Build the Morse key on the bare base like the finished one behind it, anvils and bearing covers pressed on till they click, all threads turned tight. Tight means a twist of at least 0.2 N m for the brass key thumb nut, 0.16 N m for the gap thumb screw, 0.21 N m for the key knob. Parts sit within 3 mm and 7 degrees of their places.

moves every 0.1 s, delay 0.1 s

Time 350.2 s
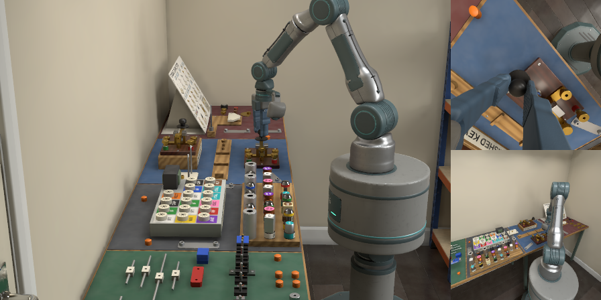C520 R537714875500600500545500411028e590585827

R501500499
hold
hold
hold
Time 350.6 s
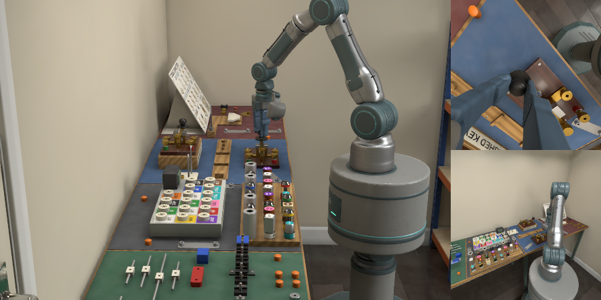C520 R537715875500600500545500411028e589585828

R499499498501512501500
R498499498500524501500
R497499498500530500500
R497499498500529500510
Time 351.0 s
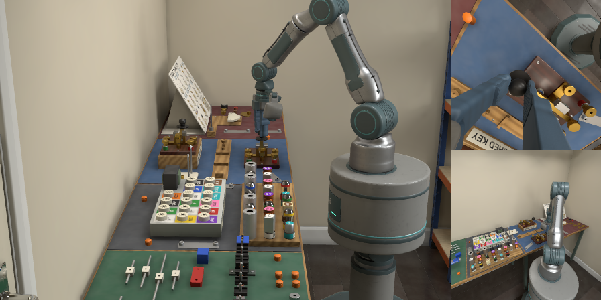C520 R536715875500600500524500403028e589585827

R498499498500518500503
R500499499
R501499502
R500499506
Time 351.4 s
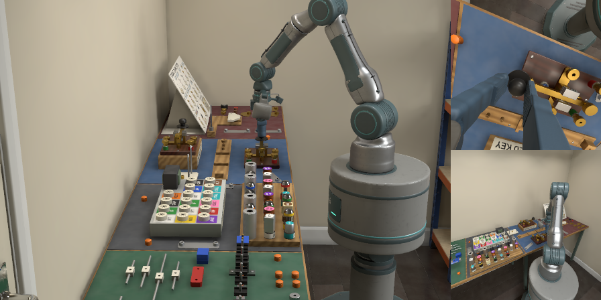C520 R535715874500600500503500400031e588585828

R494499505
R488499503501500501500
R490499494
R499499487
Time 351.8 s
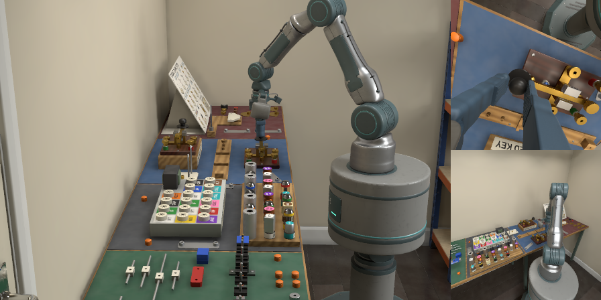C520 R533715875500600500503500400031e587586828

R515498487
R525499494500500500500
R522500504
R509500512
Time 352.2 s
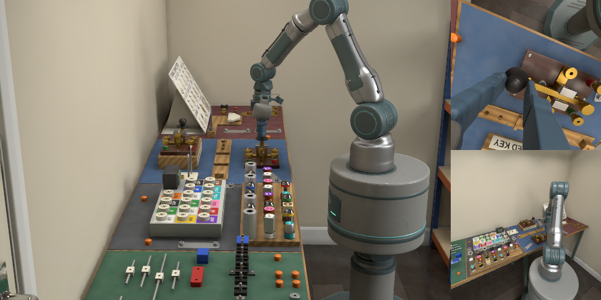C520 R537714873499600501503501400035e590584826

R489500510
R476499503
R479499494
R495499486
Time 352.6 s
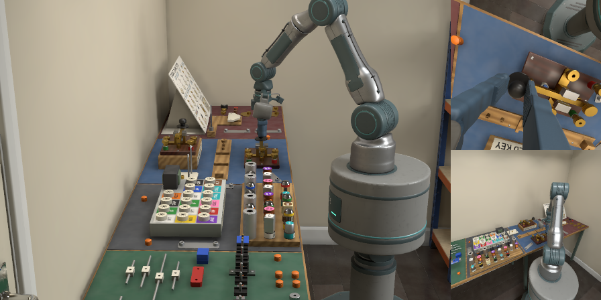C520 R533715874500600500503500400031e587586828

R514499487
R525499494
R523501504
R510501512
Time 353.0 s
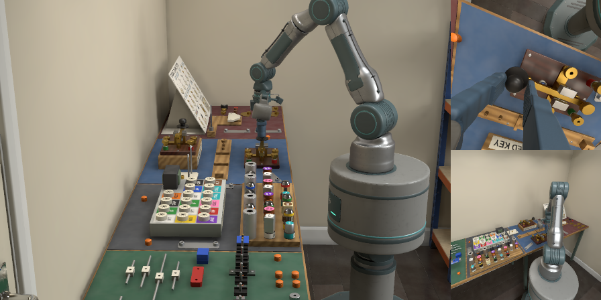C520 R538714873499600501503501400035e591584826

R489500510
R475499503
R480499494
R495498487
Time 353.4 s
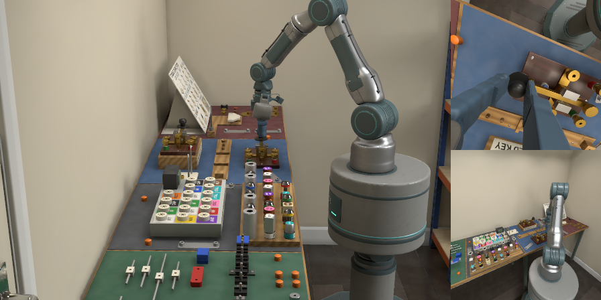C520 R533715874500600500503500400031e587586828

R515498487
R525499494
R522500504
R509500512
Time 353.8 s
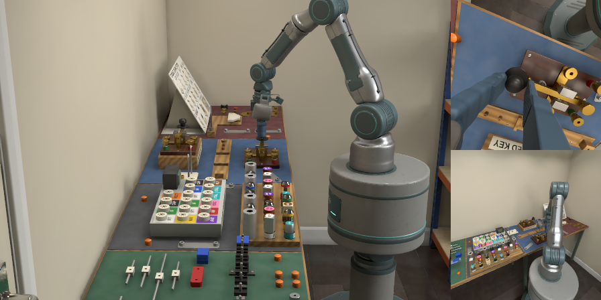C520 R537715873499600501503501400035e590584826

R490500510
R476499503
R480499494
R494499487
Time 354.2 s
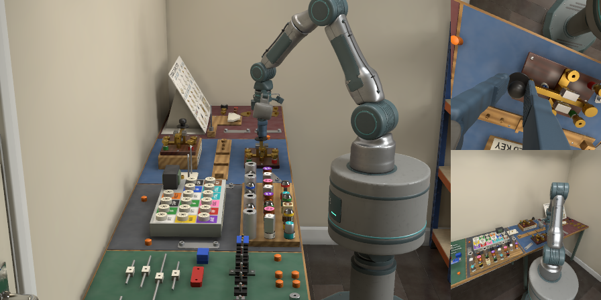C520 R533715875500600500503500400031e587586828

R514499487
R525499494
R523500504
R509501511
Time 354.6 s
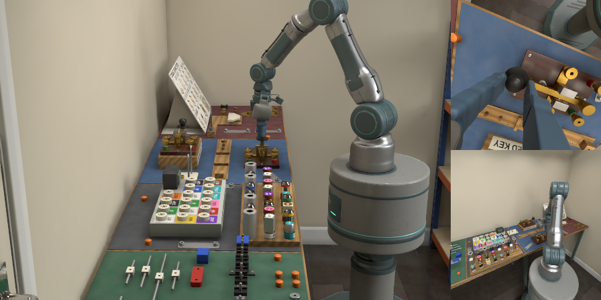C520 R538715873499600501503501400034e591584826

R489500510
R475499503
R479499494
R495499487
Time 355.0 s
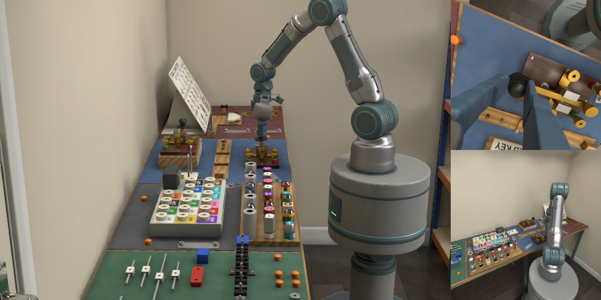C520 R533715874500600500503500400031e586587828

R515498487
R526498492
R523500494
hold
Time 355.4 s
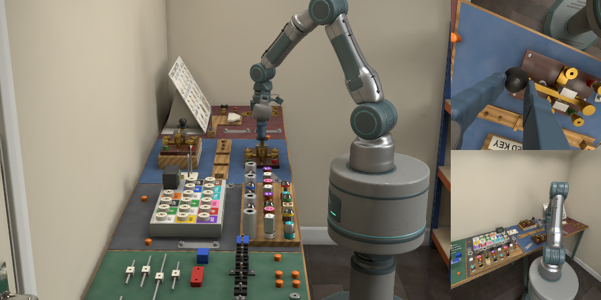C520 R538715873499600501503501400036e591584825

hold
R503500494499500499505
R503500496
R503501504
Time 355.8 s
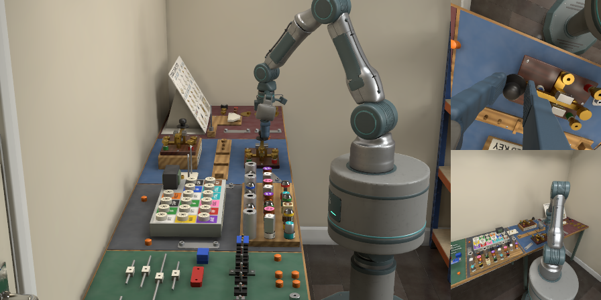C520 R539715872499600502502502400036e591584825

R501501512
R489500510
R476499503
R479499494
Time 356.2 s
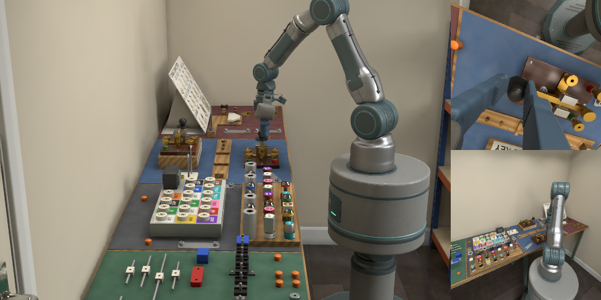C520 R538715875500600500503500400031e589585828

R494498486
R514498487
R525499494
R523500504
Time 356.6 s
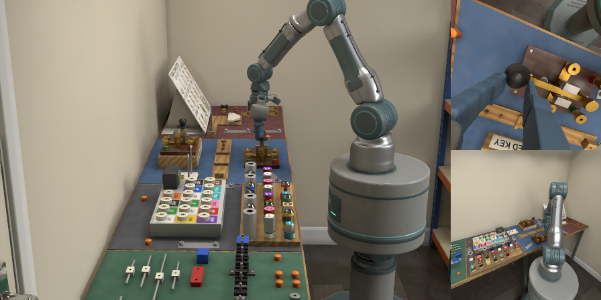C520 R534715873500600501503501400035e588585826

R510500511
R490500510
R475500503
R479499494
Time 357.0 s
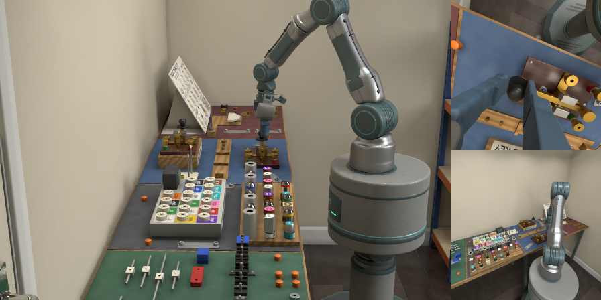C520 R536715875500600500503500400031e587586828

R495499487
R515499487
R525499493
R522500504
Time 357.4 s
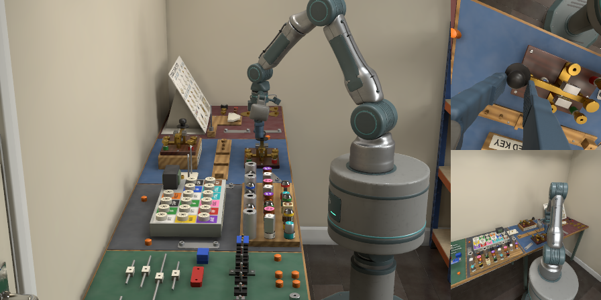C520 R535715873499600501503501400036e590584826

R510501512
R490500510
R475499503
R479499494
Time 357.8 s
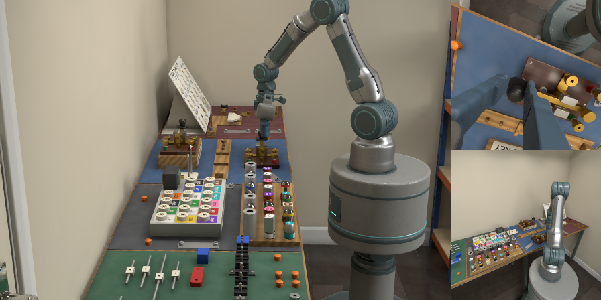C520 R538715875500600500503500400031e589585828

R495499487
R515498487
R525499494
R522500504
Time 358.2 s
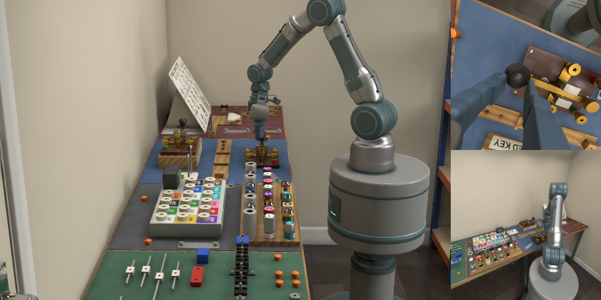C520 R535715873500600501503501400036e590584826

R509500511
R489500510
R476499503
R479499494
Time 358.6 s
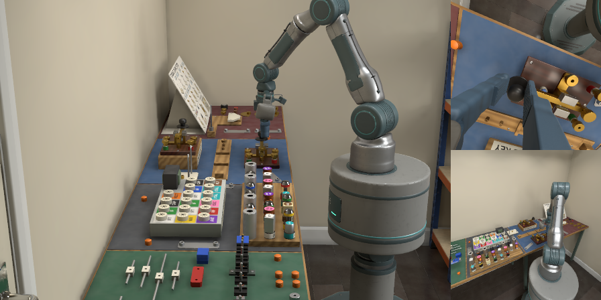C520 R538715875500600500503500400031e589585828

R495499487
R514499487
R524499493
R515500499
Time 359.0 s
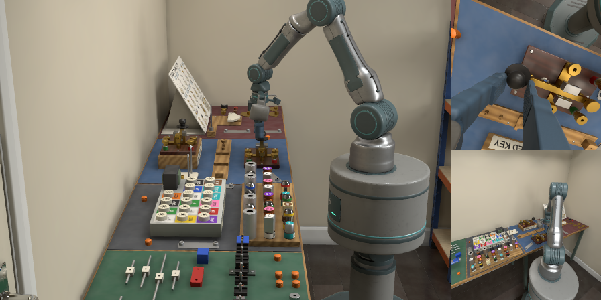C520 R534715873500600501503501400035e588585826

R502500503499501499488
R496500503
hold
hold
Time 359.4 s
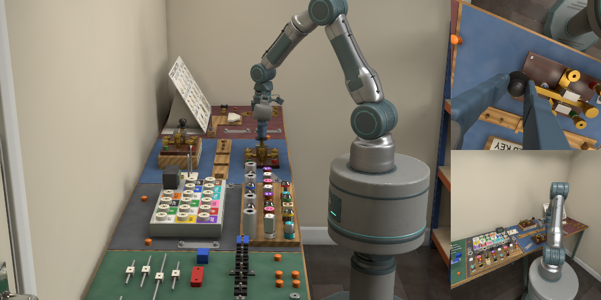C520 R536716874500600501503501400028e588585827

R501499498
R500499498499503500494
R500499498500507500500
R499499498500515501500
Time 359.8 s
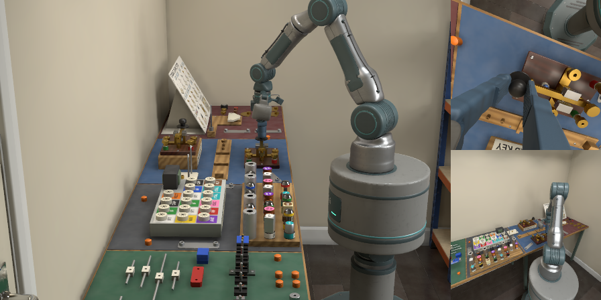C520 R536716874500600501498501400028e588586828

R498499498500522501500
R497499499499526500500
R497499499499527500500
R498499499500525500500
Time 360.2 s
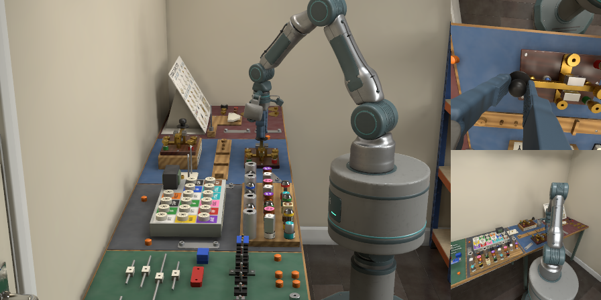C520 R534716875500600500465500406028e587586828

R498499499500522501500
R498499499500519501500
R499499499500516500500
R500498498500510500500
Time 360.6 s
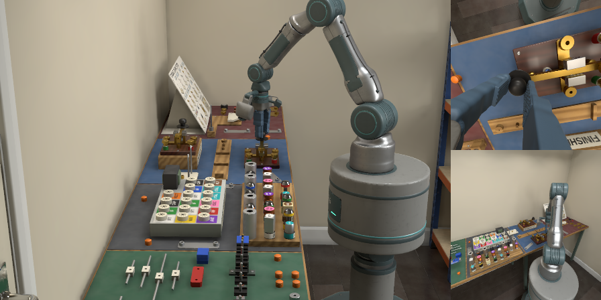C520 R533716875500600501442501418029e587586828

hold
hold
R502499497500498500500
R502499497500496500510
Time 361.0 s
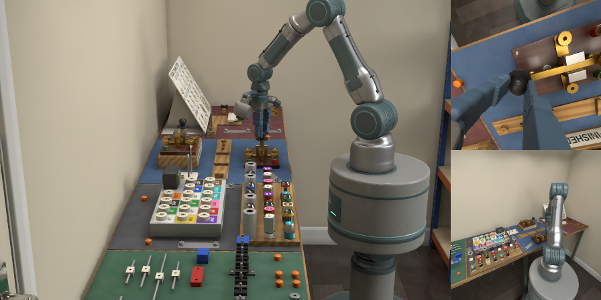C520 R533716875500600501441501420029e587586828

R503499497500496500507
hold
hold
R500499499
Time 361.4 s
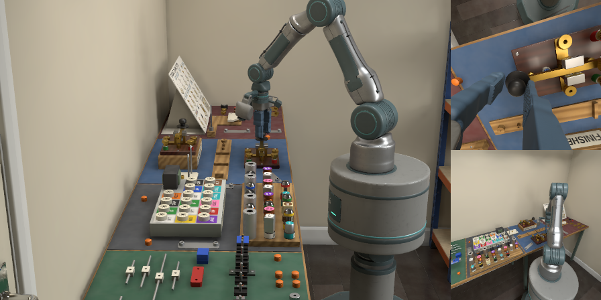C520 R534716875500600501444501417039e587586828

R500498498
R500496498
R501488498
R503479499
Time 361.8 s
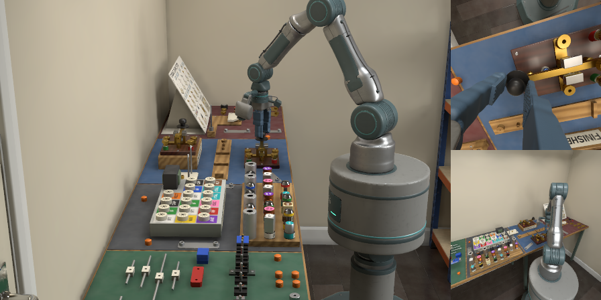C520 R533714874500600501444501417036e588586827

R511464499
R519453499
R521450498
R519456498
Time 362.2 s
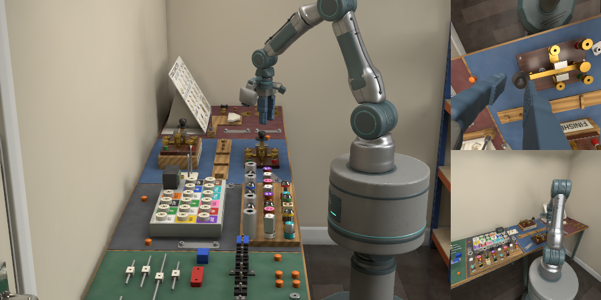C520 R539697874499600501444500417036e599579820

R514468499
R509479499
R505489499
hold
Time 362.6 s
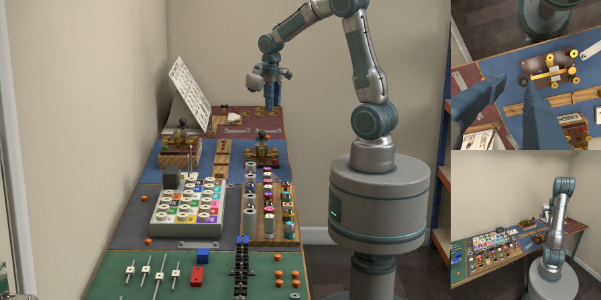C520 R543687874500600501444500417036e604577815

hold
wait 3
R501500500
hold
hold
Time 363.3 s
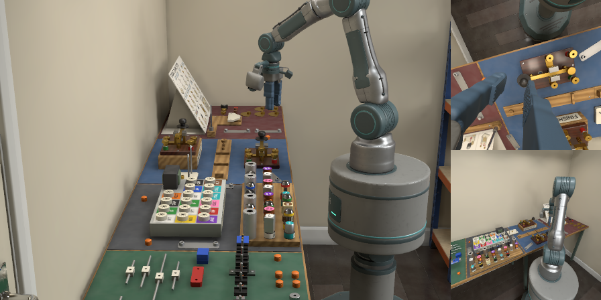C520 R543687874500600501444501417036e604577815

hold
hold
hold
hold
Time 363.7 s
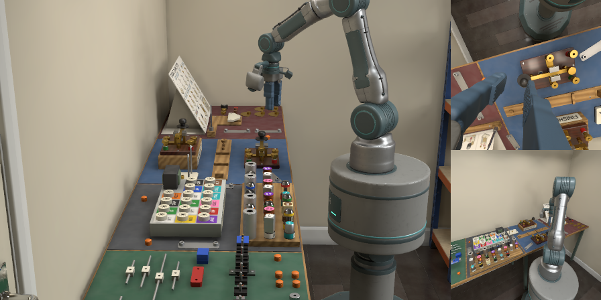C520 R543687874500600501444501417036e604577816

hold
hold
hold
hold
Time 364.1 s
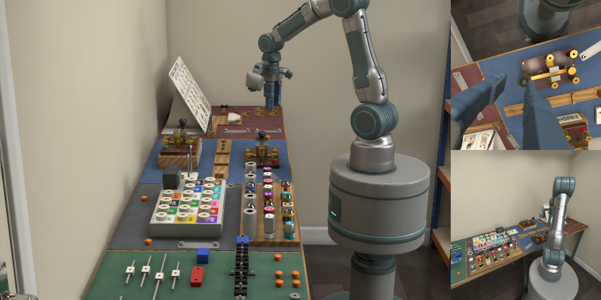C520 R543687874500600501444501417036e604577816

done
